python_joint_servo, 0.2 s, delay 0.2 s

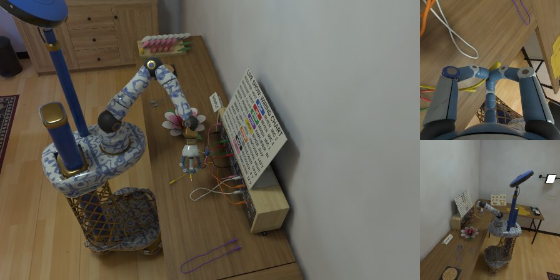R joints -18 52 -69 119 21 30 123, 315 -358 163, -28 -53 -80, -95 5 30, 1, tips 0 -10 132, 5 3 129, -8 6 133. Torso joints 590. Base. Camera -140 -1165 1430, 38 56 -74, 86 -52 5
arm.servo_j([-0.311, 0.904, -1.197, 2.082, 0.373, 0.526, 2.143])
arm.gripper.move(0.001)
arm.move_thumb(0.000, -0.010, 0.132)
arm.move_index(0.005, 0.003, 0.129)
arm.move_middle(-0.008, 0.006, 0.133)
torso.move(0.590)
base.move(0.000, 0.000, 0.000)

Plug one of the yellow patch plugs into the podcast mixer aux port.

arm.servo_j([-0.327, 0.748, -1.168, 2.183, 0.285, 0.290, 1.926])
arm.gripper.move(0.000)
arm.move_thumb(0.000, -0.003, 0.128)
arm.move_index(0.000, 0.000, 0.126)
arm.move_middle(0.002, -0.001, 0.125)
